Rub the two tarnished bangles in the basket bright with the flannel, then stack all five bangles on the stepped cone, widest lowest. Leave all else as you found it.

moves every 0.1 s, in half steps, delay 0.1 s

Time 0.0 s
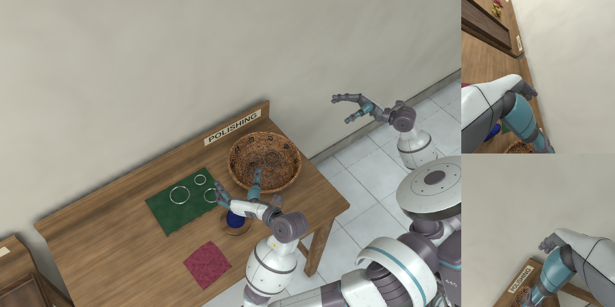C555 R603860553402506479480514597119t521486652i530630654m506630655e715942486 L494812440485516598594470519119t521513652i530370654m506370654e504896346

hold
R500496500 L500502500
R500486500e500488500 Le510502494
R500476500e501478498 Le517502492
R501472498e501472498 Le521500491
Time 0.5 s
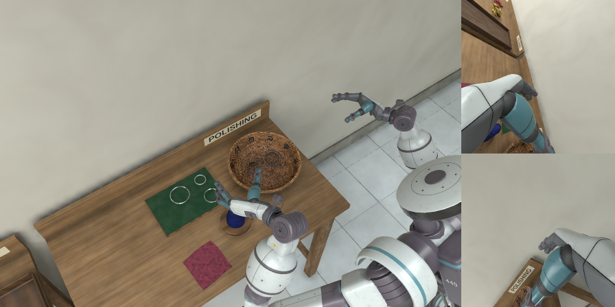C555 R603857553402506479480513597119t521486652i530630654m506630655e715940486 L494812440485516598594471519119t521513652i530370654m506370654e506896345

R501478498e501476496 L500502500e519502491
R499484502e499482498 L500500500e514498493
Re499490498 Le507498496
L499500502
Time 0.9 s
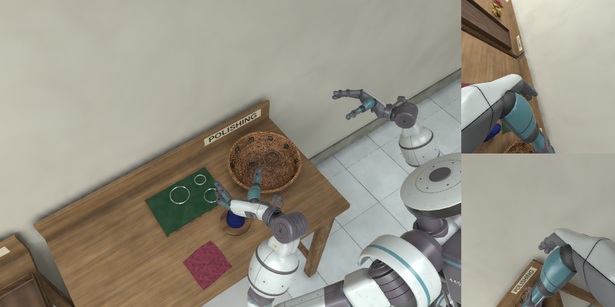C555 R603853553402506479480514597119t521486652i530630654m506630655e715936486 L494812440485516598594470519119t521513652i530370654m506370654e508897343

hold
hold
hold
R500496500 L501496498
R500488500e507488504 L501488498e501498513
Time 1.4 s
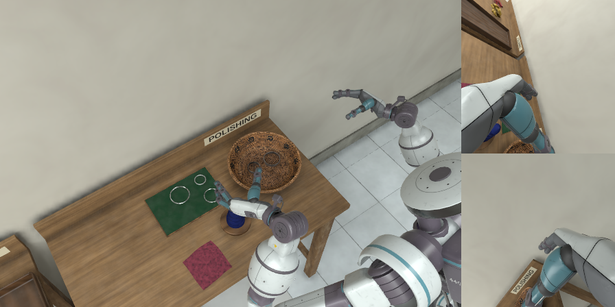C555 R603853553402506479480514597119t521486652i530630654m506630655e715936485 L494812440485516598594470519119t521513652i530370654m506370654e509896343

R501478498e514474504 L501478498e504492524
R502466499e514462504 L502466501e508482525
R502458501e512454503 L502458501e506470522
R500448500e509450506 L501450498500500500500e503462526
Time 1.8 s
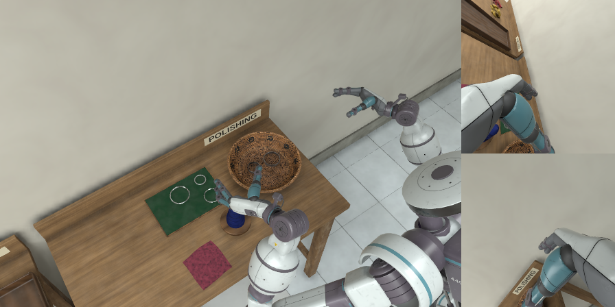C555 R603847553402506479480513597119t521486652i530630654m506630655e717928487 L495806440485516598594471519119t521513652i530370654m506370654e509892348

R500442500502500501500e507448514 L498442499e498456531
R500448500e506452510 L500448500e500458525
R500456500e505454503 L502454501e504462518
R500458500e504456501 L500456500e507466514
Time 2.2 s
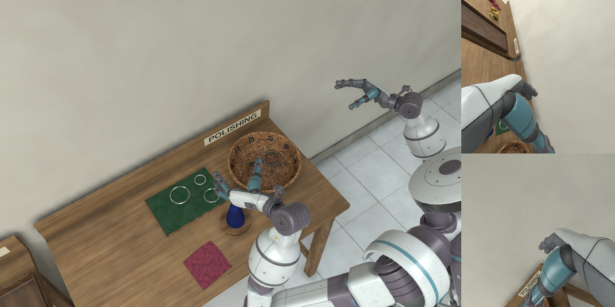C555 R603837553402506479480512597119t521486652i530630654m506630655e718920489 L495796440485516598594470519119t521513652i530370654m506370654e509885353

R500454500e503454503 L501456498e507464514
R500454500e503454503 L500456500e507464514
R500454500e502454501 L500454500502500501500e507462514
R500458500e502456499 L500458500e509466513
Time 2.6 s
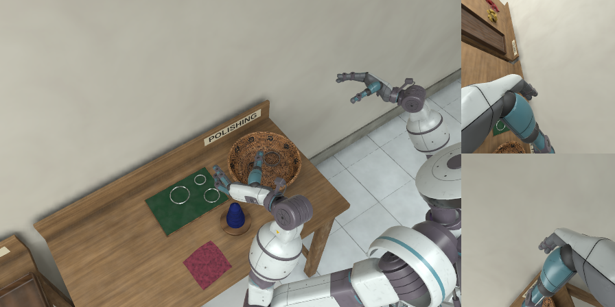C555 R603827553402506479480513597119t521486652i530630654m506630655e719910489 L495786440486516598594471519119t521513652i530370654m506370654e510877356

R500458500e502456499 L501458498e509466513
R500458500e503454497 L500456500e508464515
R500456500e503454495 L500456500e510462515
R500456500e505452495 L500458500e512464516
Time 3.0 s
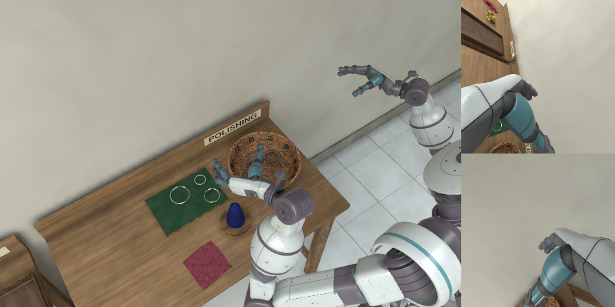C555 R603818553402505479480513597119t521486652i530630654m506630655e719900489 L495776440486515598594471518119t521513652i530370654m506370654e512869359

R501456498e505452495 L501458498e514464516
R501456498e506452493 L500456500e516464517
R500458500e506452491 L500458500e520464520
R499464502e507452489 L499464502e526470519
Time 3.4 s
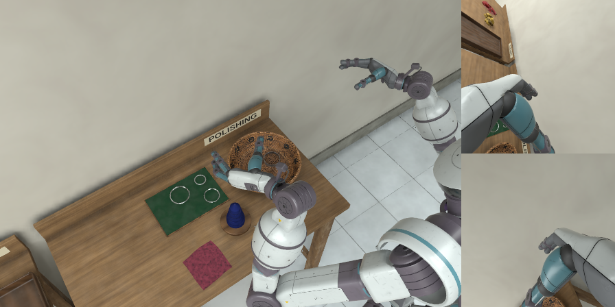C555 R603808553402505479480512597119t521486652i530630654m506630655e720890488 L495767439486515598594471518119t521513652i530370654m506370654e515861363

R499476502e509456482 L499474502e533478515
R500490500498500499500e510468480 L497488503498498499500e535490516
R500502500e508484488 L497502503e524502519
R499508502 L499506504498500499500e508506515
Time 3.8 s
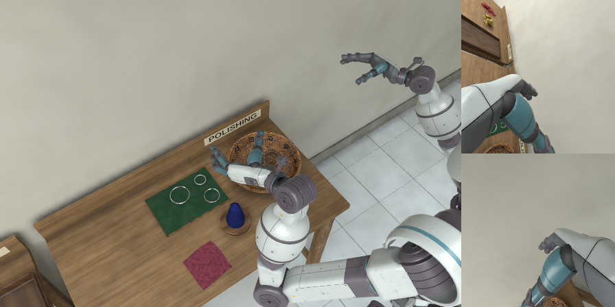C555 R603803553402505479480513597119t521486652i530630654m506630655e721881485 L495761440485515598594471519119t521514652i530370654m506370654e522857366

L499500502
R500490500500500500500
hold
hold
